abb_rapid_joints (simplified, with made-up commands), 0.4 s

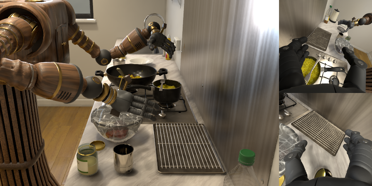R joints -30 89 130 13 -21 133, 523 -326 193, 78 32 -54, 55 -77 33, 105, tips 0 -62 145, 23 61 147, 0 60 147, -23 60 147. L joints 36 21 88 -90 95 -129, 624 165 316, 14 -93 -34, -94 -24 25, 96, tips 0 57 145, 23 -56 147, 0 -56 147, -23 -56 147. Torso joints 869. Camera 496 -1295 647, 1 93 -36, 100 -1 1
T_ROB_R: MoveAbsJ [-29.8,89.5,129.9,12.9,-21.5,133.1], v10, fine, tool0;
T_ROB_R: g_MoveTo 105.2;
T_ROB_R: Set_thumb [0.0,-62.4,145.2];
T_ROB_R: Set_index [23.0,60.5,146.9];
T_ROB_R: Set_middle [0.0,60.5,146.9];
T_ROB_R: Set_ring [-23.0,60.5,146.9];
T_ROB_L: MoveAbsJ [36.4,21.3,88.2,-90.0,95.1,-129.2], v10, fine, tool0;
T_ROB_L: g_MoveTo 95.8;
T_ROB_L: Set_thumb [0.0,57.2,145.0];
T_ROB_L: Set_index [23.0,-56.3,146.7];
T_ROB_L: Set_middle [0.0,-56.3,146.7];
T_ROB_L: Set_ring [-23.0,-56.3,146.7];
Set_torso [869.5];

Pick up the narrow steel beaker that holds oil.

T_ROB_R: MoveAbsJ [-32.0,89.7,136.0,10.2,-40.9,154.7], v100, fine, tool0;
T_ROB_R: g_MoveTo 105.9;
T_ROB_R: Set_thumb [0.0,-63.1,145.1];
T_ROB_R: Set_index [23.0,61.4,146.6];
T_ROB_R: Set_middle [0.0,61.4,146.6];
T_ROB_R: Set_ring [-23.0,61.4,146.6];
T_ROB_L: MoveAbsJ [45.0,7.7,72.9,-102.1,99.0,-144.3], v300, fine, tool0;
T_ROB_L: g_MoveTo 95.6;
T_ROB_L: Set_thumb [0.0,57.6,145.0];
T_ROB_L: Set_index [23.0,-55.8,146.2];
T_ROB_L: Set_middle [0.0,-55.8,146.2];
T_ROB_L: Set_ring [-23.0,-55.8,146.2];
Set_torso [868.6];
